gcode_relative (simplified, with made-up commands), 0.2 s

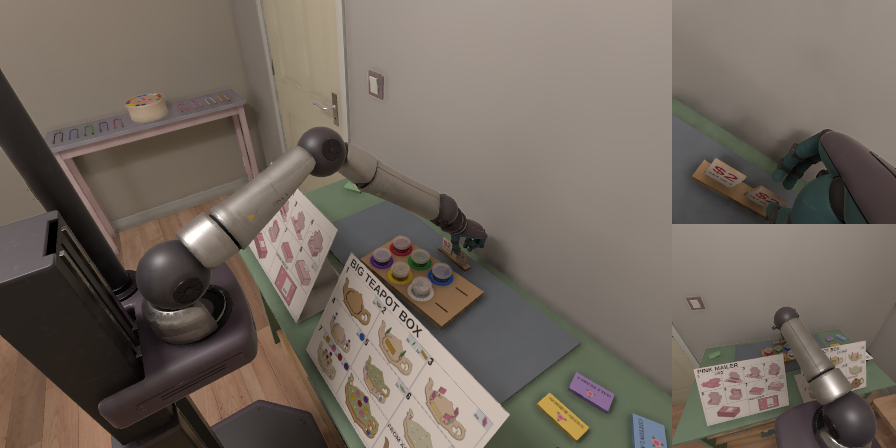R 785 -2 78, 5 0 -100, 100 -5 5, 20, tips 15 29 124, 24 64 126, 6 65 125, -10 41 66, -22 39 59. Base. Camera 113 -509 816, 36 70 -62, 86 -50 -7

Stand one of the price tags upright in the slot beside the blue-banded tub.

G91 G1 X0.7 Y-0.3 Z-9.7 A-0.1 B-0.4 C-0.5 S13.5
M100 (thumb) 0.5 4.0 -0.5
M100 (index) 0.0 -3.1 -0.5
M100 (middle) 0.0 -1.9 -0.5
